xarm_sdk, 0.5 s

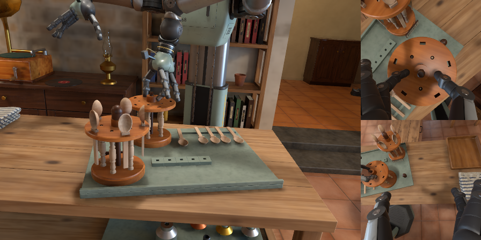R 524 -300 352, 52 25 -82, 41 -91 -1, 126, tips 0 -75 145, 23 103 129, 0 73 147, -23 103 129. L 538 21 181, 36 -9 -93, -37 -93 -6, 52, tips 0 38 145, 23 -99 132, 0 -32 146, -23 -99 132. Base. Camera 1376 484 451, -86 -36 -35, -41 91 6
right.set_servo_cartesian([523.8, -300.1, 352.0, -179.0, -35.2, 23.9])
right.set_gripper_position(850)
right.move_thumb(0.0, -74.9, 145.1)
right.move_index(23.0, 102.5, 129.2)
right.move_middle(0.0, 73.0, 146.8)
right.move_ring(-23.0, 102.5, 129.2)
left.set_servo_cartesian([538.2, 21.1, 180.8, -176.4, -21.4, -23.3])
left.set_gripper_position(348)
left.move_thumb(0.0, 37.6, 144.6)
left.move_index(23.0, -99.4, 131.9)
left.move_middle(0.0, -31.7, 146.4)
left.move_ring(-23.0, -98.9, 131.9)
base.move(0.0, 0.0, 0.0)

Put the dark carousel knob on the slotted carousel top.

right.set_servo_cartesian([562.5, -241.6, 267.0, -177.2, -23.5, 19.6])
right.set_gripper_position(648)
right.move_thumb(0.0, -58.2, 144.9)
right.move_index(23.0, 102.2, 129.4)
right.move_middle(0.0, 53.1, 146.6)
right.move_ring(-23.0, 102.2, 129.4)
left.set_servo_cartesian([492.8, 68.9, 205.3, -187.9, -20.2, 8.7])
left.set_gripper_position(303)
left.move_thumb(0.0, 33.4, 144.9)
left.move_index(23.0, -102.8, 128.8)
left.move_middle(0.0, -28.6, 146.4)
left.move_ring(-23.0, -102.0, 129.5)
